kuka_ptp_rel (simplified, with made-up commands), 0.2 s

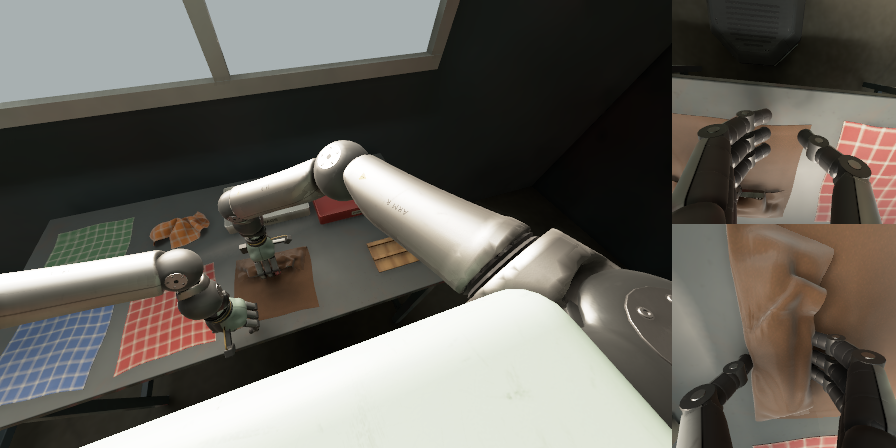R joints 84 -14 -125 57 -59 14 -13, 522 89 839, -4 0 -100, -100 0 4, 63, tips 0 -44 145, 23 36 147, 0 36 147, -23 36 147. L joints 78 43 -112 126 -70 -25 80, 340 186 866, 0 0 -100, 0 100 0, 30, tips 0 25 145, 23 -23 147, 0 -23 147, -23 -22 147. Torso joints 826. Base. Head -18 54. Camera 125 -21 1543, 56 -18 -81, -31 -95 0

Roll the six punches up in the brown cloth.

R: PTP_REL {A1 -0.26, A2 -0.72, A3 -0.29, A4 -2.53, A5 -0.67, A6 3.05, A7 -1.56}
R: GRIP(47.7)
R: SET_thumb({thumb_x 0.0, thumb_y -4.3, thumb_z 1.4})
R: SET_index({index_x 0.0, index_y 1.5, index_z 0.5})
R: SET_middle({middle_x 0.0, middle_y 2.0, middle_z 1.0})
R: SET_ring({ring_x 0.0, ring_y 2.5, ring_z 1.0})
L: GRIP(29.9)
